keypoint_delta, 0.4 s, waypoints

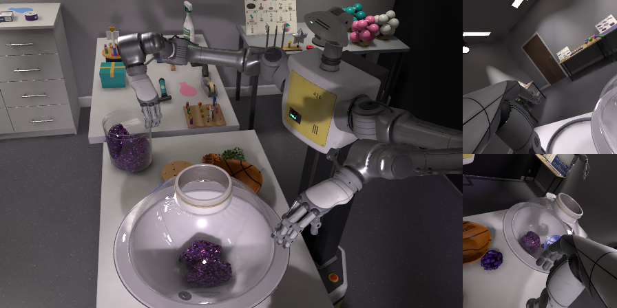R -237 768 1162, -10 99 14, 53 17 -83, 60, tips 12 13 134, 25 89 135, 7 89 135, -11 89 131. L 182 697 612, -31 93 -22, 75 38 54, 104, tips 9 10 133, 25 -112 135, 6 -113 135, -11 -113 131. Base. Camera 1204, 3 62 78, 100 -5 0

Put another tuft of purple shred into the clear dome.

R435568615476497490508501505t500500500i500500500m500500500r500500500 L500500500 B500500500
